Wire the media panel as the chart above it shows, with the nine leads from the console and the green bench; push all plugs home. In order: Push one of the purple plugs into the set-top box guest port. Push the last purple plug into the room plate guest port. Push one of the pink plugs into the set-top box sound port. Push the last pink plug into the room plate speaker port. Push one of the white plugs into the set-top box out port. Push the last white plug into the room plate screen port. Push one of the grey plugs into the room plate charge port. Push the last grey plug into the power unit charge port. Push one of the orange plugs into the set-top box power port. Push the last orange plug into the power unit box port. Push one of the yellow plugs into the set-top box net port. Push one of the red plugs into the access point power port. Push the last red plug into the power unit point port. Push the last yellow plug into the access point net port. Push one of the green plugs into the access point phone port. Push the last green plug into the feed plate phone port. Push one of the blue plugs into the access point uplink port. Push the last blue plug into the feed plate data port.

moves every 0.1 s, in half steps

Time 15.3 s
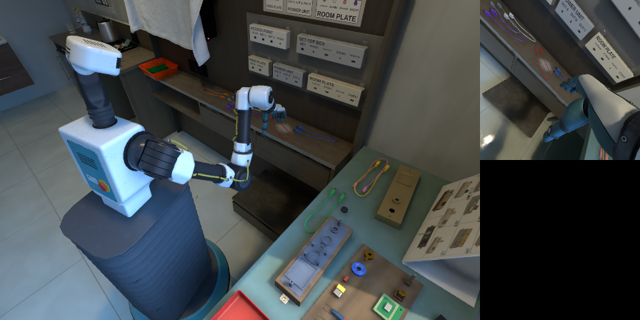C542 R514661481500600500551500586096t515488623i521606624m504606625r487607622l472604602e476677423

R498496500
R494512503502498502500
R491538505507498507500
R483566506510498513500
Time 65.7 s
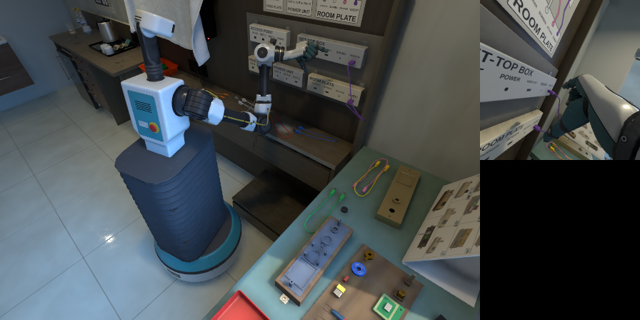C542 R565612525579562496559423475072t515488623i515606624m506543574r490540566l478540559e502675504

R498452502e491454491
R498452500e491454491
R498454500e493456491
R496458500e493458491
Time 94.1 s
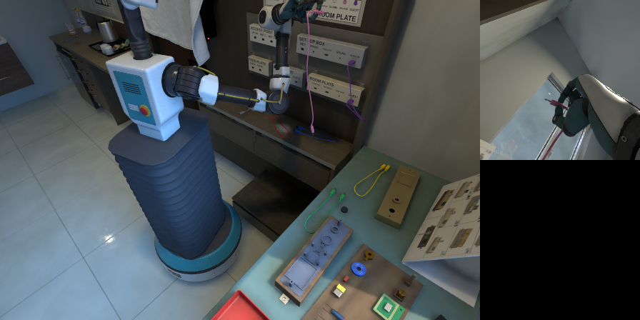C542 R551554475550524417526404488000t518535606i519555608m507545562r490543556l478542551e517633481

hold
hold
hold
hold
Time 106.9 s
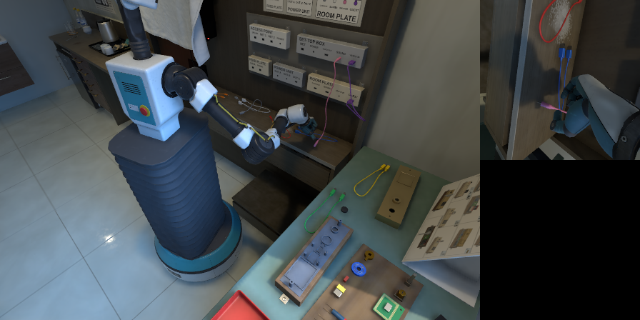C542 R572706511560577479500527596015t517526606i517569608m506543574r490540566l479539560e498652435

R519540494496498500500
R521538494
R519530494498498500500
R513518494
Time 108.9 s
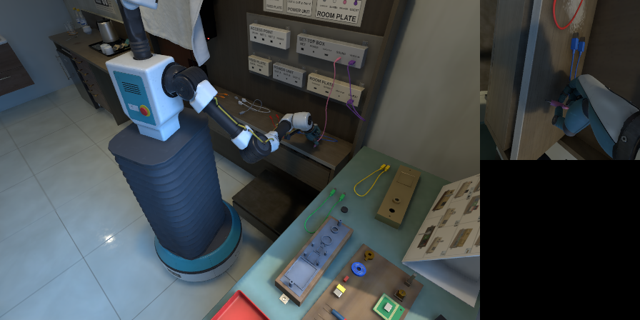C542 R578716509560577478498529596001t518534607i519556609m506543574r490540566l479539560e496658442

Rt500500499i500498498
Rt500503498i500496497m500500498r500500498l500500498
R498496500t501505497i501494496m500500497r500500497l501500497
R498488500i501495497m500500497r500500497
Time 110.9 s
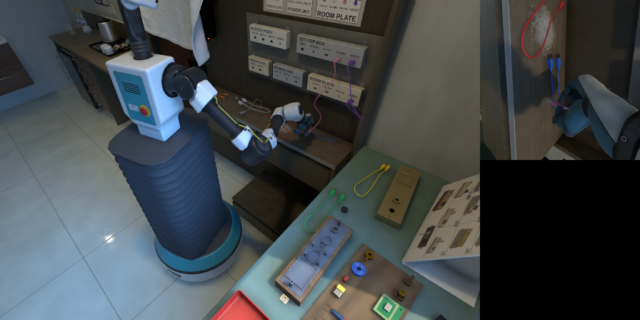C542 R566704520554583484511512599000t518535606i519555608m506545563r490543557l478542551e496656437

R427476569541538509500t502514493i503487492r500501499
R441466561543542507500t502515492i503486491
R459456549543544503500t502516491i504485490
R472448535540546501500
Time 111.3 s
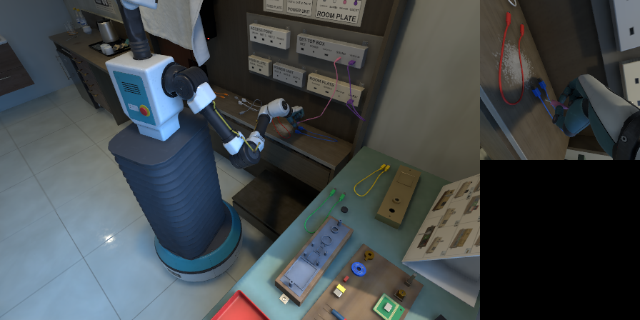C542 R555699531547588493537487592000t518535606i519555608m506545563r490543556l478542551e485667442

R489438523540546495500m500500499
R500428514539546488500
R508420503536544482500
R512412497535542476500
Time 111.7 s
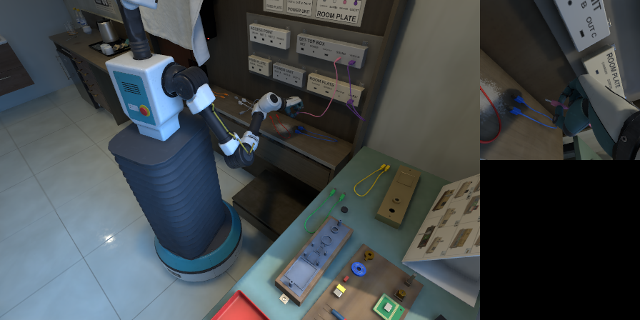C542 R555683534554584503563458565000t518535606i519555608m506545562r490543556l478542551e480672447

R513406492537538470500
R511400491536534466500
R505396487536528462500
R497392488537524455500
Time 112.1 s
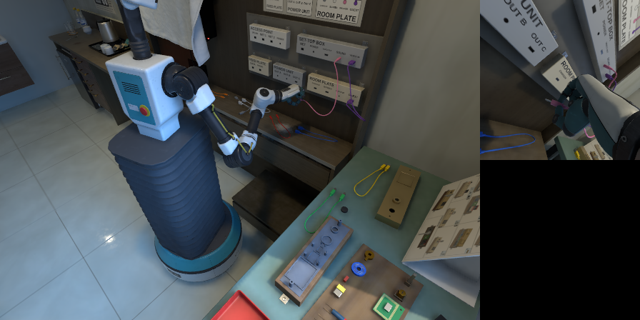C542 R558662532574567509561429536000t518535606i519555608m506545562r490543556l478542551e478673449

R485390492537518452500
R473390495537512450500
R462392498535504450500
R454400501531498450500
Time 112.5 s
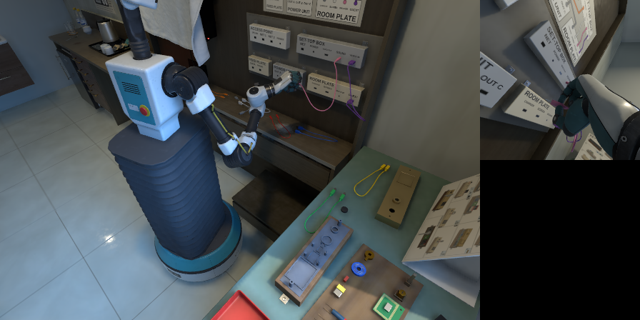C542 R553639531592535516534406511000t518535606i519555608m506545562r490543556l478542551e478673449

R450414504525494455500
R457434507520494462500
R472460505511496477500
hold
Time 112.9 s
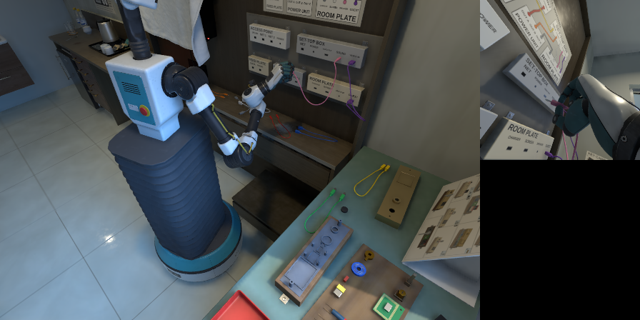C542 R546627532597512522512401500000t518535606i519555608m506545562r490543556l478542551e479673449

Rt501514492i503486491
Rt501509496i502490495
Rt501507497i502492496
hold
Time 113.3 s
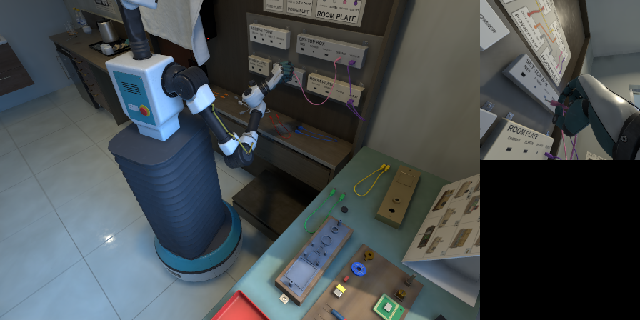C542 R546627532597512522512401500000t518535607i519554609m506545562r490543556l478542551e479673448

R498502502
R498514502i500492495e506512495
R498528502e507526495
R498544502t501508496e507538493
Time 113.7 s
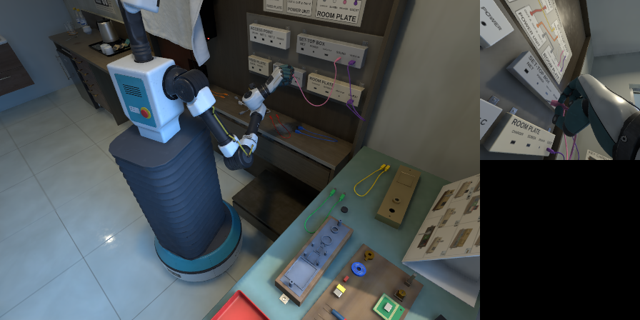C542 R546632532597512522512401500000t518535607i519554609m506545562r490543556l478542551e479675448

R498550502e505540493
R498548500t501509495i502491494e507540493
R498544500498500500500e509538493
R498538502e511538495
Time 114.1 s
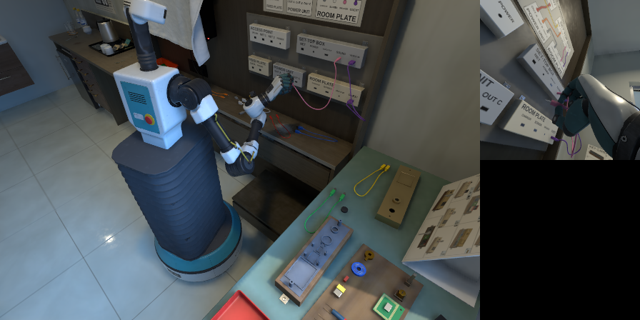C542 R546641532597512522512401501000t518535607i519554608m506545562r490543556l478542551e479684447

R498540502t501510495e511538495
R498540500e511538495
R496538500e511538495
R496538500e513538494
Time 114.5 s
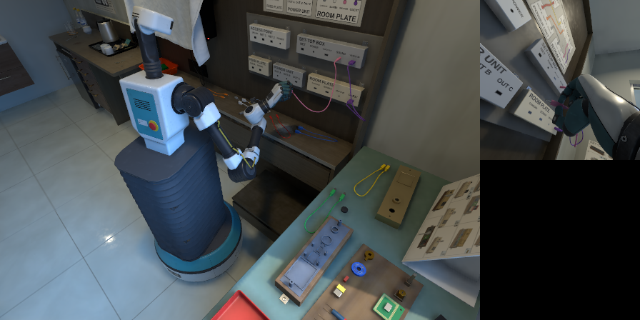C542 R546651532597512522512401501000t518535607i519554608m506545562r490543556l478542551e481692447

R498538500e513538494
R498538498e515536494
R498530498e520534496
R496518498502500498500e522528498
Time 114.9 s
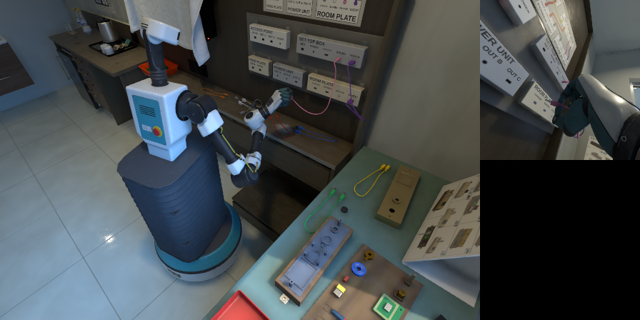C542 R546659532597512522512401501000t518535607i519554608m506545562r490543556l478542551e484700446

hold
R496494498
hold
hold
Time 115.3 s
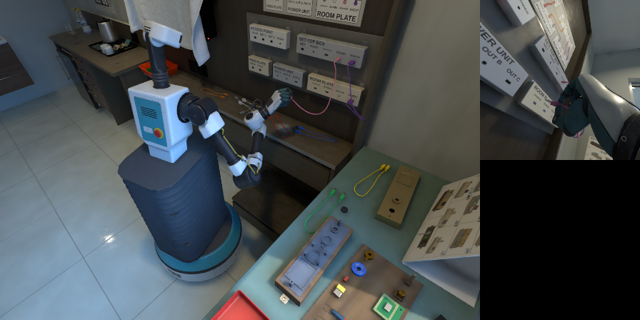C542 R546659532597511522511401500000t518535607i519554608m506545562r490543556l478542551e486702446

hold
hold
R497494528493502489500
R498488557487508477500
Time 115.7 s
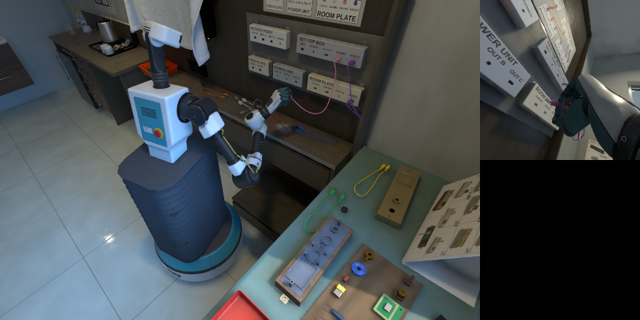C542 R546658535598507521507400503000t518535607i519554608m506545562r490543556l478542551e485703448

R508478568485520472500i502490494
R519472562488532469500t501512494i502489493
R531476541497542476500t501514493i502487492
R535488520507550487500t501515491i502486490
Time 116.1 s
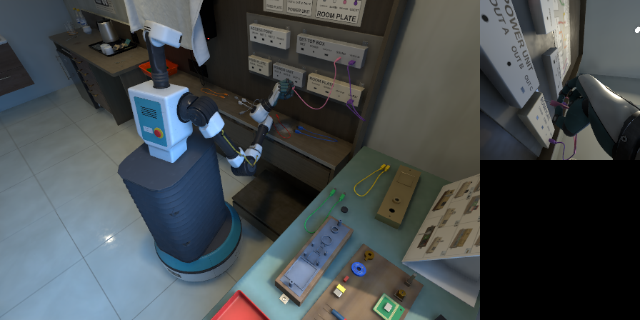C542 R551654545599490495491401509000t518535607i521554609m506545562r490543556l478542551e482710470

R529510505514548500500t502516490i502485489
R524528499519542510500
R529530487515528512500
R539520473511516511500
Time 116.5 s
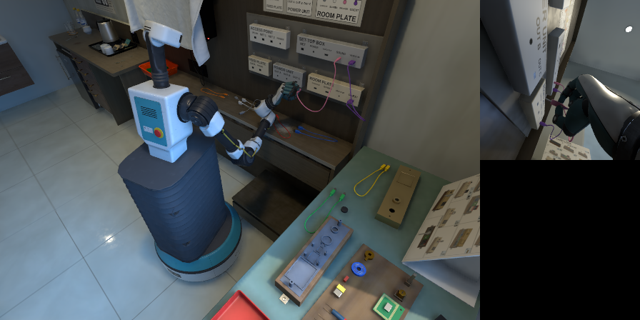C542 R556659544595496470496400501000t518535606i519554608m506545562r490543556l478542551e481709487

R551508456505508506500
R560496447
R564490442
R564486442
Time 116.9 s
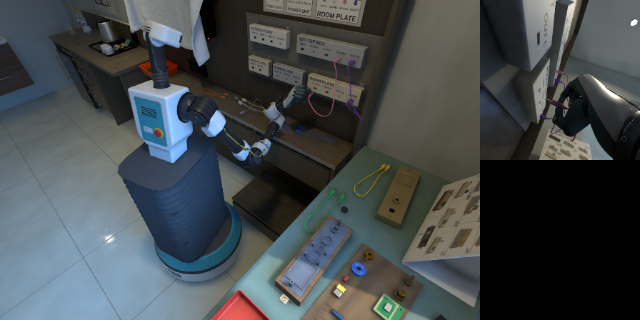C542 R571659532594499467499400499000t518535606i519554608m506545562r490543556l478542551e490705480

R562486443
R562488443
R564488442
R560488445
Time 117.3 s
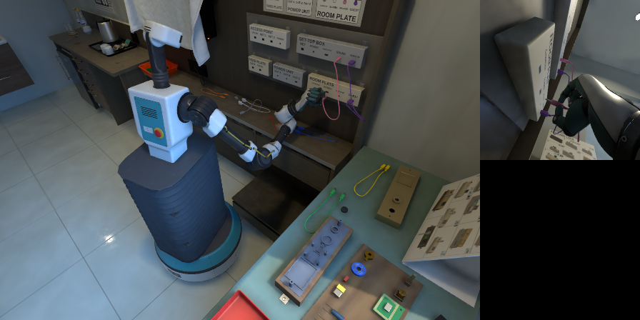C542 R583658522595499467499400499000t518535606i519554608m506545562r490543556l478542551e500698469

R553488452
R542490461
R523492475
hold
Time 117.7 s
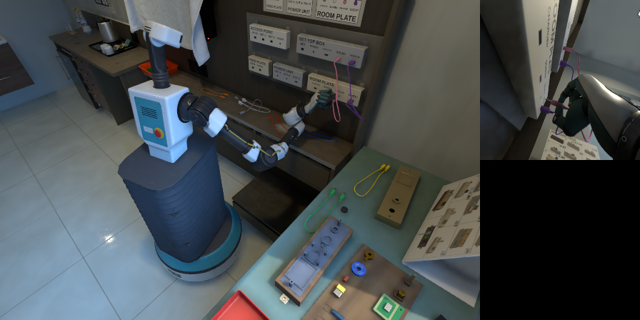C542 R592656514594499467499400499000t518535606i519554608m506545562r490543556l478542551e505692462

hold
hold
hold
hold
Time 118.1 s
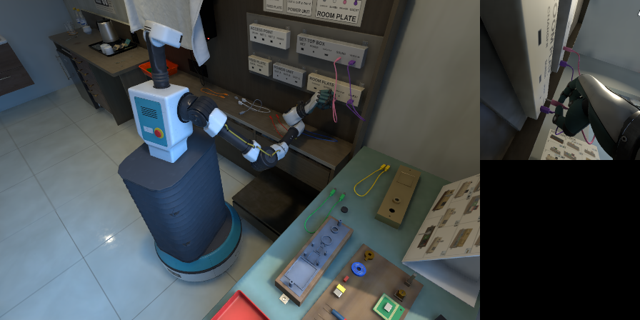C542 R592656514594499467499400499000t518535606i519554608m506545562r490543556l478542551e505692462

hold
hold
hold
R498496502498508502500
